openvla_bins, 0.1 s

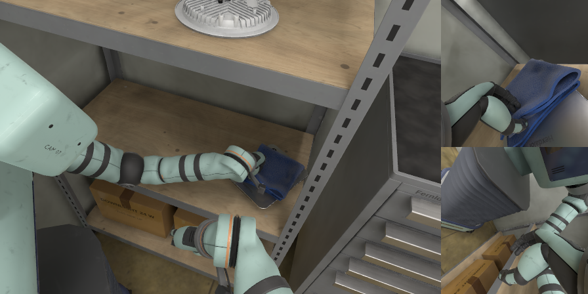R -53 206 616, 12 41 90, -95 -20 22, 41, tips 12 13 104, 18 66 105, 3 66 106. L 105 78 892, 2 56 83, -56 69 -46, 21, tips 13 -20 104, 18 -54 105, 4 -54 105. Camera 752, 6 -67 -74

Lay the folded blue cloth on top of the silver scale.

128 128 128 128 128 128 128 128 128 128 128 128 128 128 128 128 129 127 129 128 128 128 44 128 128 128 128 129 128 128 129 128
